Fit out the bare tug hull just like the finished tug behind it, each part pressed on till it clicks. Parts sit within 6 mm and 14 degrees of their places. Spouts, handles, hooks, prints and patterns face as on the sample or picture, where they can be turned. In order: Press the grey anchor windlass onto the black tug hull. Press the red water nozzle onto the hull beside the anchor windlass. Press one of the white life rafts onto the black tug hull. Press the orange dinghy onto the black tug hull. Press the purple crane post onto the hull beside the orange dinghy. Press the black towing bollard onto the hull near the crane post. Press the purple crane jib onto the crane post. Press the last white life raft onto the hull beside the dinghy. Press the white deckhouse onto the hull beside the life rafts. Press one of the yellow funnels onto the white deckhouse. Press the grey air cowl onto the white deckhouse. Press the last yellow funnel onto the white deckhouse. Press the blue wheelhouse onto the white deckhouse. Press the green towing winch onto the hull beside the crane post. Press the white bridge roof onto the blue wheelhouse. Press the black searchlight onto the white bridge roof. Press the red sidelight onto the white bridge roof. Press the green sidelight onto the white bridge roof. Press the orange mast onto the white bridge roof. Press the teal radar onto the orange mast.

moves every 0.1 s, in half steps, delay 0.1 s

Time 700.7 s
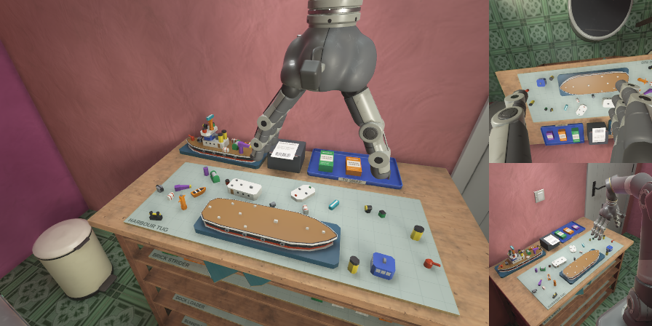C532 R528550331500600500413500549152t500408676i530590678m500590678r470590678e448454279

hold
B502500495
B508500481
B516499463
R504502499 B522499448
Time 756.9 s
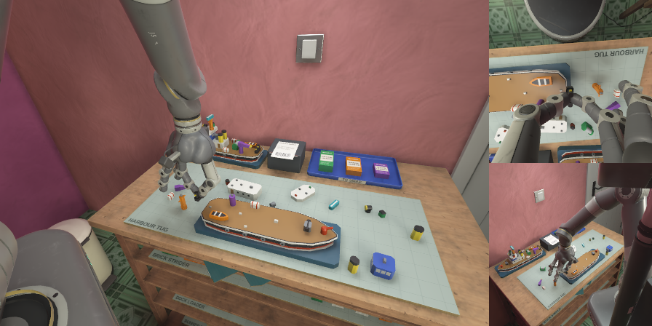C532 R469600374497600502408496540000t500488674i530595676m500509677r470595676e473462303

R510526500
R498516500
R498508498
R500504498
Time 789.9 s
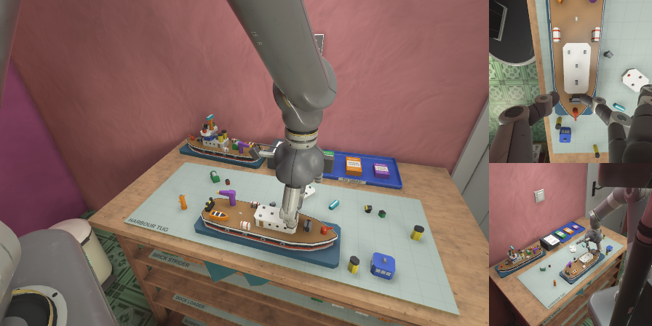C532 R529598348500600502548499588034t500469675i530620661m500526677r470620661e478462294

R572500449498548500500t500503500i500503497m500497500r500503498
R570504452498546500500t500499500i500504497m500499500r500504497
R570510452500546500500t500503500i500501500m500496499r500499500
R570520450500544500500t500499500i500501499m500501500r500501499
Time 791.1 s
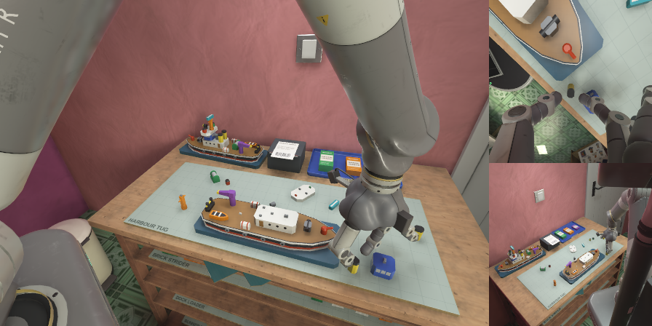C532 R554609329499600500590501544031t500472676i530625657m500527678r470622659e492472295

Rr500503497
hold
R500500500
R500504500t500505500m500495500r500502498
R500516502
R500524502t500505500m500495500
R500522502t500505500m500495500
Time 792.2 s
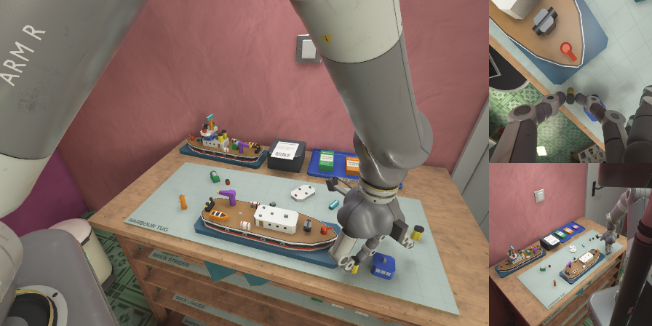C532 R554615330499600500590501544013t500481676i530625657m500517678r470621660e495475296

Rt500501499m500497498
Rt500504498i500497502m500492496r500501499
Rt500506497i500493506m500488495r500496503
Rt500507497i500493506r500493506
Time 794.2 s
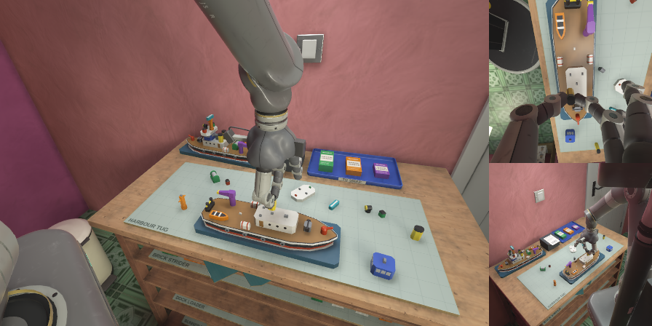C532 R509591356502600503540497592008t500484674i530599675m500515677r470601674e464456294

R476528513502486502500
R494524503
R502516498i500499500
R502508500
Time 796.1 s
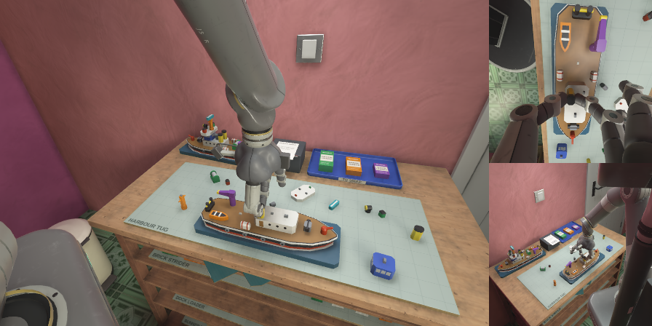C532 R506599357501600504535496594009t500483675i530595676m500516678r470601674e468458297

R500498500t500498500m500502500
Rt500497500m500502500
Rt500496500m500503500
Rt500494500i500514492m500505500r500512493
Rt500496501i500517491r500514491
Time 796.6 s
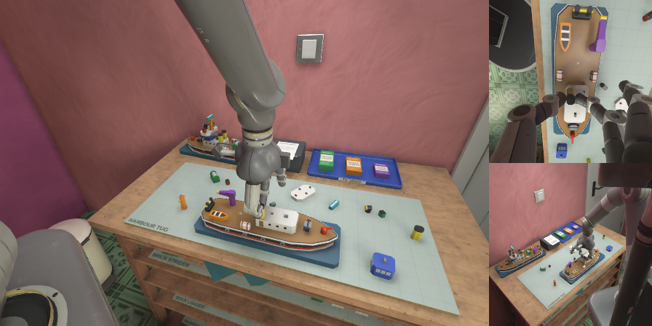C532 R506599357501600504535496594017t500479675i530596676m500519678r470601674e468458297

R500496502500498500500t500495501i500516490m500505500r500512492
R500484502500490500500t500496501i500515490m500504500r500509493
R503472507498480502500t500496500i500513490r500509492
R510466520499468504500r500509492e514504489
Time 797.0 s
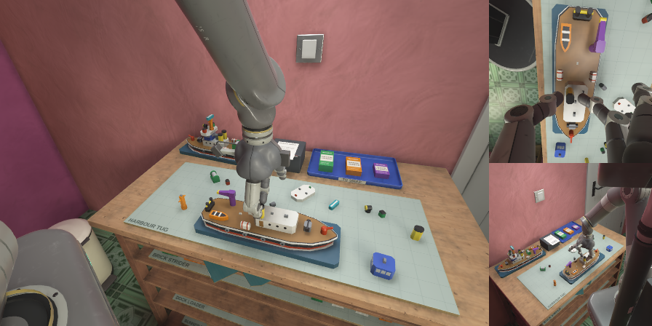C532 R506597358501600504529496596028t500474676i530618662m500525678r470616664e468457296

R517470535499456506500i500503497
R521480547499444506500i500504496r500504497
R523494555497438507500
R523508555497436507500
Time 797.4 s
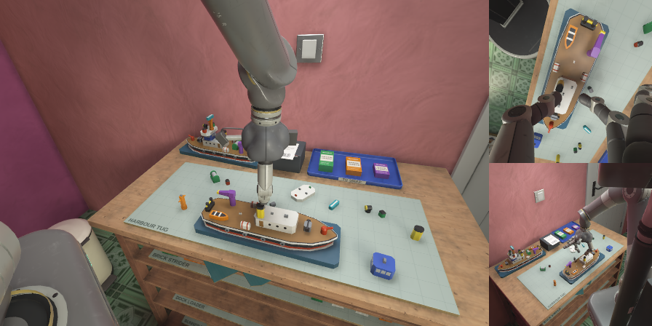C532 R510591366495600502493497600030t500472676i530621661m500526678r470625657e476462298

R524520550497436507500
R519530545497434505500
R516540540494436503500
R512548530496446503500
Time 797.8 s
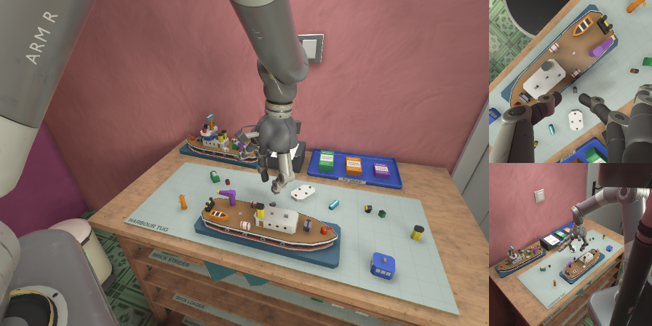C532 R514596376491599495445499584030t500472676i530621660m500526678r470625657e488473307

R508554521498458502500
R504556509498472500500
R501552506498482498500
R500536502
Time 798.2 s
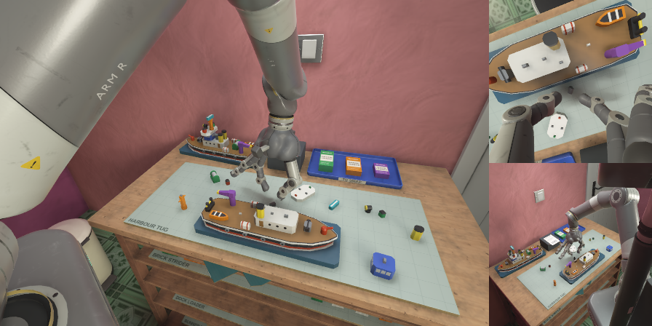C532 R516608380491599490424500565030t500472676i530621660m500526678r470625657e494482313

R500518498
R500506498
hold
hold
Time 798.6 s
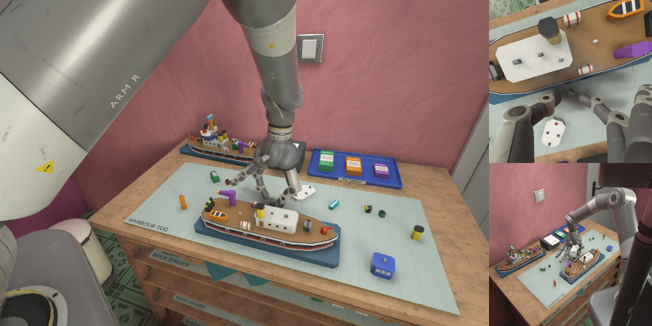C532 R516612380492599489423500563030t500472676i530621660m500526678r470625657e495483314

hold
R500512500t500504500i500504496m500495500
R500526500500502500500
R500528500t500504500m500495500
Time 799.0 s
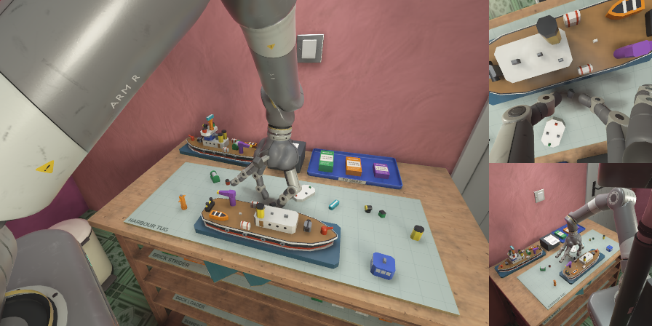C532 R516614380492599490423500564027t500473676i530621661m500523678r470625657e496485315

R500518500t500504500m500495500
R500508500t500504500m500495500
R500504500t500504500m500495500
Rt500504500m500495500
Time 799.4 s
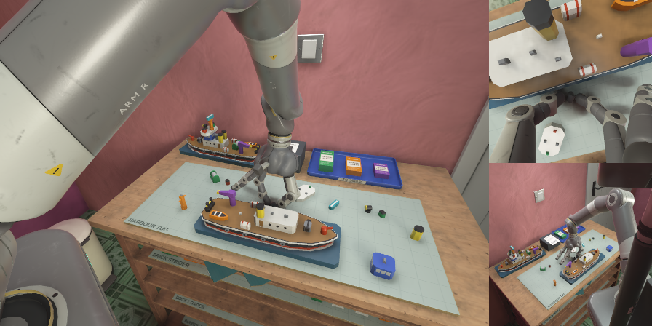C532 R516617380492599490423500564016t500478675i530620661m500517678r470625657e497486316

R500502498t500504500m500495500
Rt500501500m500499500
Rt500501499i500504497m500496498r500499501
Rt500504498i500501499m500492496r500496503
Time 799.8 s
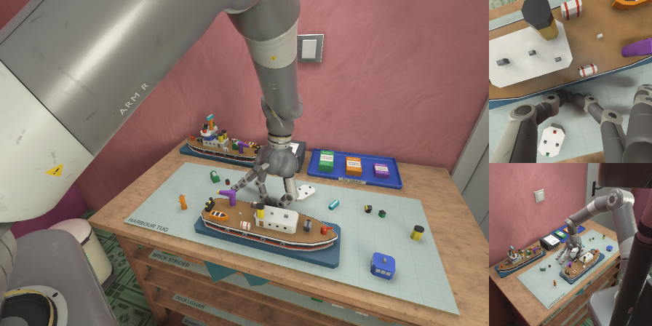C532 R516618380492599490423500564011t500480676i530620661m500515678r470625657e497486316

Rt500507497i500496504m500488495r500492507
R500498500500502500500t500510497i500492506m500485494r500493506
R500486500500510500500t500518492i500493506m500472486r500492506
R500472498500520500500t500528486i500495504m500459475
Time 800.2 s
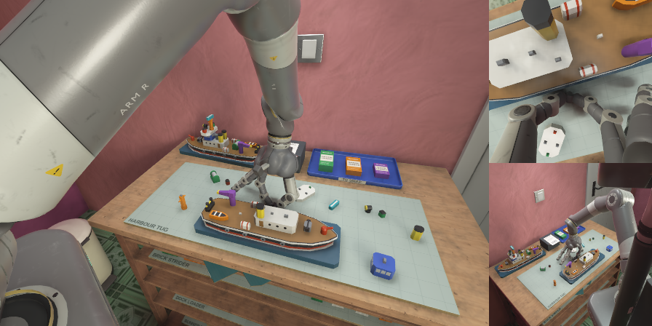C532 R516617380492599490424500565008t500481675i530614666m500513677r470617663e496485315

R500456492500532500500t500528485i500498501m500459473r500494504
R501448484500544500500t500529485i500498501m500459473r500492505
R499448474500552500500i500498501r500492505
R498450468500554500500i500494504r500492505
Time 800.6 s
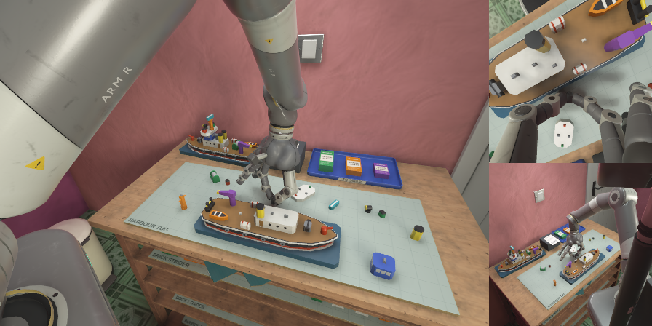C532 R516608378490599493445500584006t500483674i530610669m500512677r470608670e492477310

R497454464500554500500i500493504r500493504
R496458460500554502500
R497464454500554502500
R496470450498552500500i500497502r500497501
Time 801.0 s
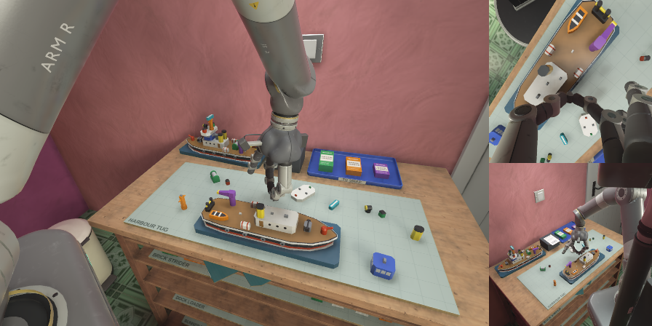C532 R515598369487599498485500599006t500483674i530603673m500512677r470601674e484468301

R496486450498542500500i500496502r500497501
R496500456500532502500
R499514472500518502500i500499500r500497501
R500522490i500499500r500497501
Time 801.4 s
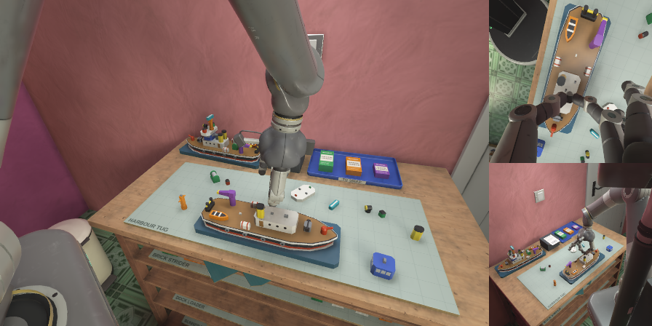C532 R514596359487599502515500599006t500483674i530598675m500512677r470597675e480463296

R500520500i500498501
Re510506500
R500502500i500497501
hold
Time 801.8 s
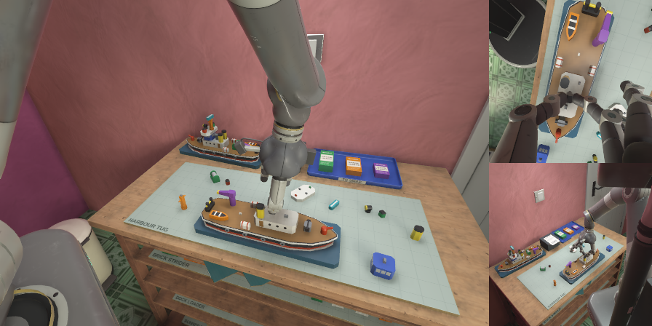C532 R514599359487599502515500599006t500483674i530597676m500512677r470595676e482465297

hold
hold
hold
R500502500500512500500
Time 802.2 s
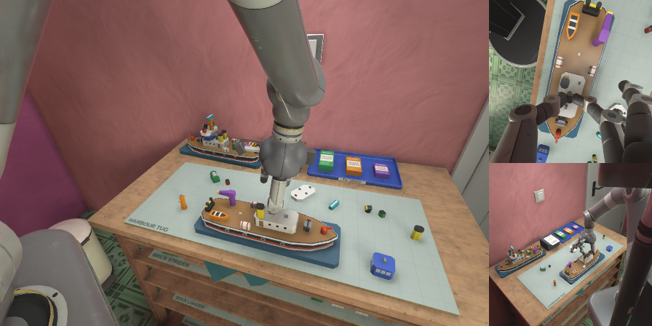C532 R514599359487599502515500599006t500483674i530595676m500512677r470594676e482465297

R500504500500522500500
R500506500500516500500
R500508500
R500512500
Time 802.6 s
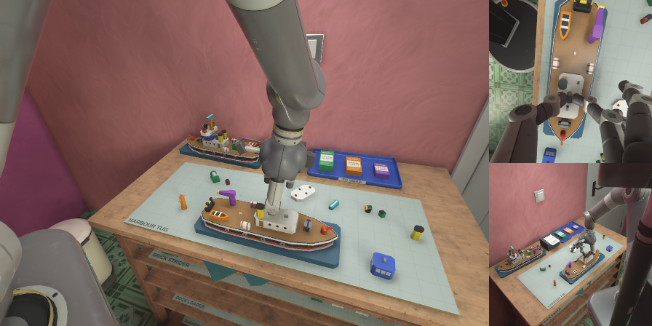C532 R514600359487599503526500597006t500483674i530595676m500512677r470594676e482465297

R500516500
R500512500
hold
hold
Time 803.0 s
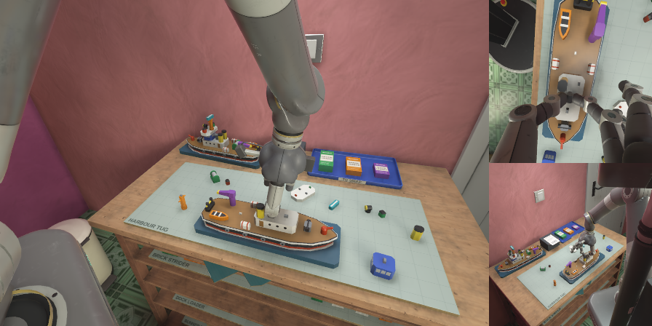C532 R514602359487599503525500597006t500483674i530595676m500512677r470594676e482466298

R500502500t500522490m500467482
R500498500t500508497m500488495
Rt500499500m500501500
Rt500498500m500502500
Rt500497500m500502500
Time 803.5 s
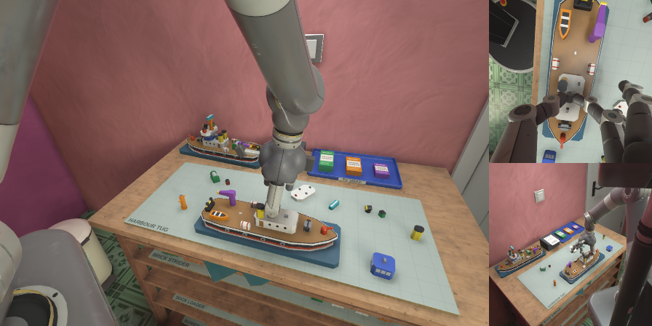C532 R514602359487599503525500597011t500480675i530595676m500515677r470594676e482465297

Rt500496500m500503500
Rt500494500i500514492m500508500r500514493
Ri500517491r500517491
Rt500498501i500517490r500517490
R502496500500502498500t500495501i500514490m500507501r500516489
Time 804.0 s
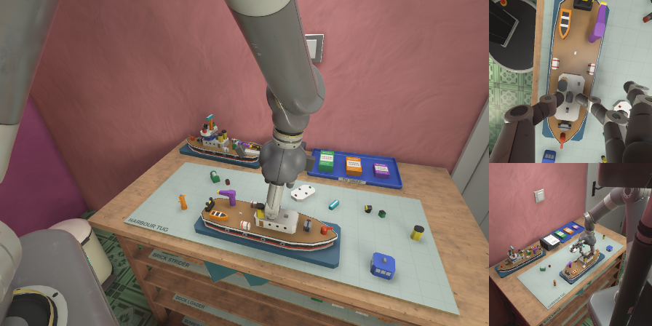C532 R514602359487599503525500597023t500475675i530609669m500522677r470608669e482465298

R506488501500510498500t500495501i500513490m500506501r500513490
R518478499500522498500r500509493
R548476495500534498500i500506496r500505496
R576478491498542498500
